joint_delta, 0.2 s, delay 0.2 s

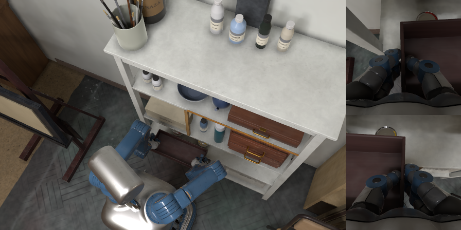R joints 29 96 4 94 -5 -57 56, 457 -169 596, 69 0 -73, -1 -100 0, 0, tips 0 -13 116, 15 9 120, -15 9 120. L joints 1 101 -25 95 0 -58 96, 457 187 597, 69 1 -73, 1 -100 0, 0, tips 0 11 115, 15 -11 120, -15 -11 120. Torso joints 223. Camera -136 -422 2871, 33 23 -92, 43 -90 -7

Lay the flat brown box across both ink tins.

R478537515307511651500500t500521483i501484491m500485492 L511534502305501656497500t500484488i501519487m501520487
